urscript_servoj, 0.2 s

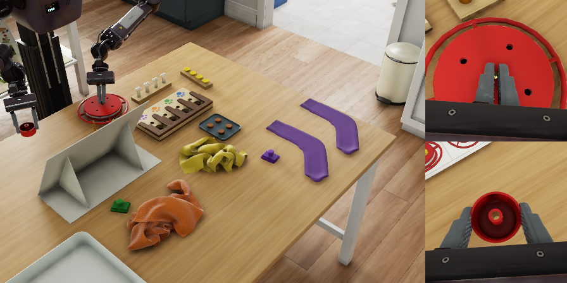R joints -9 94 -7 120 -50 -36 -41, 479 -444 942, 54 -29 -79, -47 -88 0, 56. L joints 61 30 -97 110 -21 -44 -93, 452 -86 861, 51 -50 -70, -70 -71 -1, 4. Torso joints 741. Base. Camera 1961 -1112 2112, -50 58 -64, 76 65 0
servoj([-0.1613, 1.6364, -0.1177, 2.0937, -0.8729, -0.6223, -0.7163]) # right
rq_move(126) # right
servoj([1.0706, 0.5269, -1.6995, 1.9157, -0.3699, -0.7702, -1.6234]) # left
rq_move(245) # left
set_torso([0.741])
set_base([0.000, 0.000, 0.0000])

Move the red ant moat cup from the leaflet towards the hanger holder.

servoj([-0.1614, 1.6351, -0.1164, 2.0936, -0.8745, -0.6228, -0.7165]) # right
rq_move(149) # right
servoj([1.0703, 0.5282, -1.7004, 1.9160, -0.3703, -0.7697, -1.6233]) # left
rq_move(185) # left
